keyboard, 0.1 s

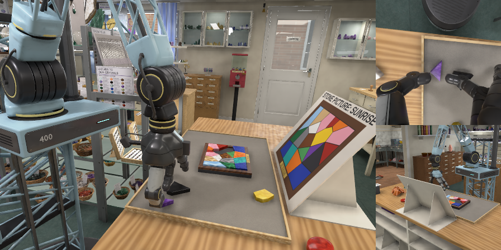R -50 346 506, 1 100 3, 20 -3 98, 30, tips 0 -28 158, 30 124 157, 0 25 160, -30 124 157. Camera 383, 1 30 95, 100 -4 0

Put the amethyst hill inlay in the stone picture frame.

> f2 s1 x1
